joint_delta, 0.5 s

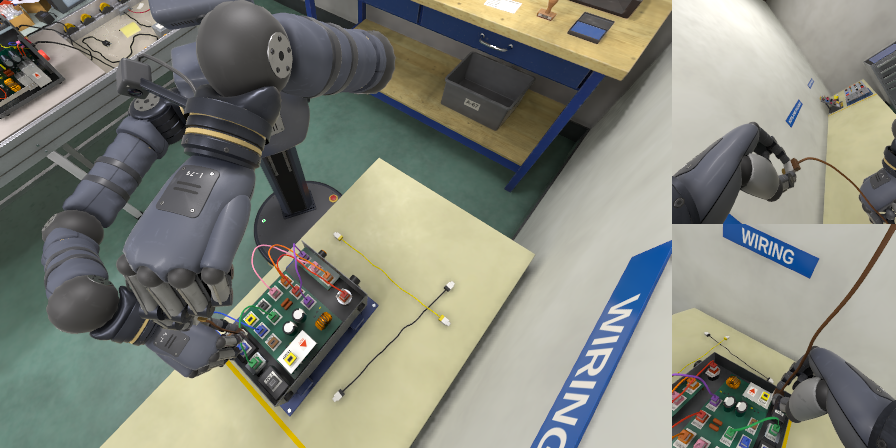R joints 91 36 -62 76 95 -75 9, 635 -130 310, -9 28 -95, 82 56 9, 0, tips 15 35 124, 16 56 126, 7 44 74, -10 41 66, -21 39 60. L joints 126 3 -76 41 92 -60 12, 665 -68 587, 41 -28 -87, -72 49 -50, 4, tips 16 -33 124, 16 -59 124, 7 -45 62, -10 -42 56, -22 -42 51. Torso joints 649. Base. Camera 762 62 862, -44 6 -90, 30 95 -8

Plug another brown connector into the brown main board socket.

R500500500500500500500501t499507500i501491499m500500500r500500500l500500500 L500500500500500500500496t501491498i501508497m500500500r500500500l500500500 B500500500
